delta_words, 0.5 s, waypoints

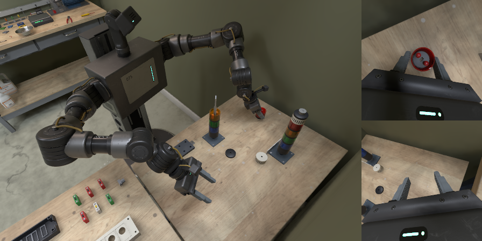R 43 675 297, 70 68 -22, -30 0 -95, 62. L 372 833 794, 55 84 -1, -2 0 -100, 57. Base. Camera 862, -6 73 68, 100 8 0

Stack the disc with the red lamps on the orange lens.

R left 1 tipaway 0 L down 10 tipaway 0 B500500500
